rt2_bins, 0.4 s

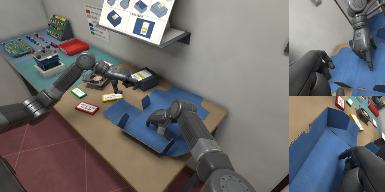R 543 -28 12, 7 1 -100, 6 100 1, 73, tips 15 -14 122, 16 104 124, 6 44 74, -10 40 66, -22 39 60. L 557 141 148, 18 -25 -95, -55 77 -31, 30, tips 16 -16 107, 16 -78 108, 6 -43 75, -10 -41 66, -22 -39 59. Base. Camera 121 -313 643, 59 49 -64, 62 -79 -3

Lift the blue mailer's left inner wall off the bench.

0 128 128 128 128 128 128 101 127 128 128 128 128 128 128 128 128 128 128 128 128 128 128 128 131 128 128 128 128 176 128 128 128 128 128 128 128 128 128 128 128 128 128 128 128 128 128 128
